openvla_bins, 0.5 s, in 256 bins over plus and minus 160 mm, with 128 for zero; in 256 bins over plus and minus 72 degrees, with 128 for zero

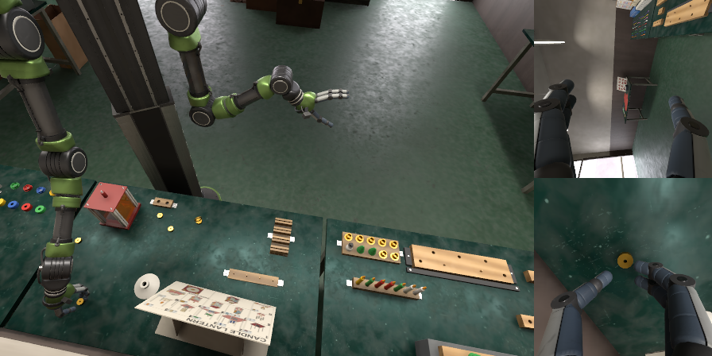R -716 471 1035, -3 58 81, 43 -73 53, 30, tips 0 -24 145, 12 23 147, -12 23 146. L 255 -248 1003, 98 20 6, -17 55 82, 126, tips 0 75 145, 12 -74 147, -12 -74 147. Base. Camera 1176, 3 -58 -81

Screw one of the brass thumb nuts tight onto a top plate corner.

124 136 143 128 128 128 62 128 128 128 128 128 128 128 128 128 128 128 128 128 128 128 255 128 128 128 128 128 128 128 128 128 128 128 128
